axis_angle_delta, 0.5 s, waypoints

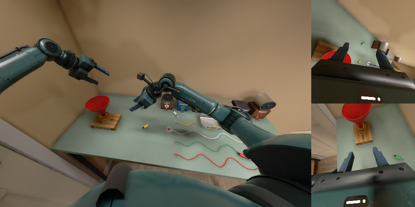R 507 -28 181, 31 67 -67, 91 -42 1, 56. L 665 111 269, 31 -58 -76, -15 -82 56, 79. Base. Head -16 42. Camera 110 -24 533, 71 -21 -67, -28 -96 0

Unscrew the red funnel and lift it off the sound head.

right position: 0.0 0.0 -0.1
left position: -6.9 4.0 -3.8; rotation: 0.89 0.43 -0.18 37.7
base: 0.0 0.0 0.0
head: 0.1 0.0
